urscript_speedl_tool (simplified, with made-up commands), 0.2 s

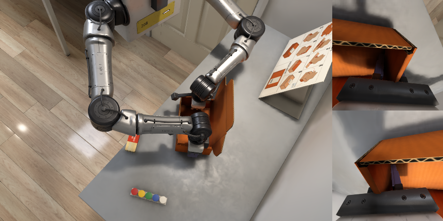R 164 1015 358, -2 98 -20, 11 20 97, 19. L 189 1011 575, 2 98 17, 11 -17 98, 19. Base. Camera 1893, 5 88 47, 100 -6 0

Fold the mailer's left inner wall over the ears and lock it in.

right: speedl(in_tool([0.000, 0.000, 0.000, 0.00, 0.00, 0.00]), a=5)
right: rq_move(216)
left: speedl(in_tool([0.000, -0.006, 0.019, 0.00, 0.00, 0.00]), a=5)
left: rq_move(214)
set_base([0.000, 0.000, 0.00])
